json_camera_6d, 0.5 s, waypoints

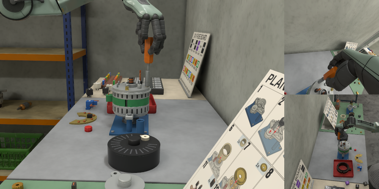R 22 -145 844, -1 97 25, 59 21 -78, 28, tips 18 32 148, 32 80 150, 8 79 150, -13 49 70. Base. Camera 323, 2 -97 -25
{"arm": {"position": [0.022, -0.145, 0.844], "rotation": [0.807, -0.136, 0.575, 0.591, 0.208, -0.780], "gripper": 0.028, "thumb": [0.018, 0.032, 0.148], "index": [0.032, 0.080, 0.150], "middle": [0.008, 0.079, 0.150], "ring": [-0.013, 0.049, 0.070]}, "base": [0.000, 0.000, 0.000]}

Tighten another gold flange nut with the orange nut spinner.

{"arm": {"position": [0.021, -0.144, 0.842], "rotation": [0.205, -0.237, 0.950, 0.979, 0.066, -0.195], "gripper": 0.035, "thumb": [0.019, 0.029, 0.148], "index": [0.031, 0.083, 0.150], "middle": [0.008, 0.083, 0.150], "ring": [-0.013, 0.048, 0.079]}, "base": [0.000, 0.000, 0.000]}
